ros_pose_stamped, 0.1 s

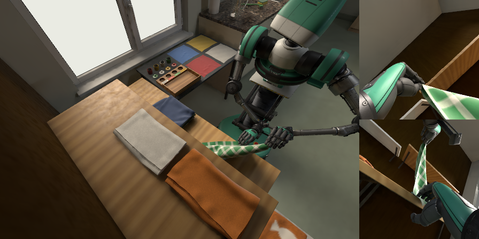R 469 92 -17, 89 -8 -44, 44 -5 90, 47, tips 15 16 125, 21 77 126, 4 78 126, -12 78 122, -28 79 109. L 568 183 285, 100 -6 1, 2 22 -98, 0, tips 13 -49 122, 22 -52 126, 2 -50 128, -12 -47 122, -28 -49 109. Base. Camera 1048 151 949, -39 -43 -81, -68 73 -6
right_pose: {position: {x: 0.4694, y: 0.0921, z: -0.0168}, orientation: {x: 0.630, y: 0.569, z: 0.360, w: 0.386}}
right_gripper: {position: 0.0467}
right_thumb: {thumb_x: 0.0149, thumb_y: 0.0161, thumb_z: 0.1246}
right_index: {index_x: 0.0213, index_y: 0.0774, index_z: 0.1255}
right_middle: {middle_x: 0.0040, middle_y: 0.0782, middle_z: 0.1258}
right_ring: {ring_x: -0.0124, ring_y: 0.0778, ring_z: 0.1215}
right_little: {little_x: -0.0275, little_y: 0.0789, little_z: 0.1091}
left_pose: {position: {x: 0.5680, y: 0.1834, z: 0.2852}, orientation: {x: -0.424, y: 0.563, z: -0.461, w: 0.539}}
left_gripper: {position: 0.0000}
left_thumb: {thumb_x: 0.0125, thumb_y: -0.0488, thumb_z: 0.1222}
left_index: {index_x: 0.0216, index_y: -0.0520, index_z: 0.1262}
left_middle: {middle_x: 0.0022, middle_y: -0.0505, middle_z: 0.1278}
left_ring: {ring_x: -0.0123, ring_y: -0.0466, ring_z: 0.1218}
left_little: {little_x: -0.0280, little_y: -0.0492, little_z: 0.1090}
base: {forward: 0.0000, left: 0.0000, turn_left: 0.000}

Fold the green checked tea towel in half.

right_pose: {position: {x: 0.4673, y: 0.0922, z: -0.0150}, orientation: {x: 0.628, y: 0.569, z: 0.361, w: 0.389}}
right_gripper: {position: 0.0376}
right_thumb: {thumb_x: 0.0149, thumb_y: 0.0211, thumb_z: 0.1246}
right_index: {index_x: 0.0213, index_y: 0.0724, index_z: 0.1255}
right_middle: {middle_x: 0.0040, middle_y: 0.0722, middle_z: 0.1258}
right_ring: {ring_x: -0.0124, ring_y: 0.0728, ring_z: 0.1215}
right_little: {little_x: -0.0275, little_y: 0.0739, little_z: 0.1091}
left_pose: {position: {x: 0.5682, y: 0.1834, z: 0.2852}, orientation: {x: -0.424, y: 0.563, z: -0.461, w: 0.539}}
left_thumb: {thumb_x: 0.0167, thumb_y: -0.0599, thumb_z: 0.1177}
left_index: {index_x: 0.0198, index_y: -0.0388, index_z: 0.1213}
left_middle: {middle_x: 0.0047, middle_y: -0.0406, middle_z: 0.1221}
left_little: {little_x: -0.0279, little_y: -0.0499, little_z: 0.1090}
base: {forward: -0.0002, left: 0.0000, turn_left: 0.000}
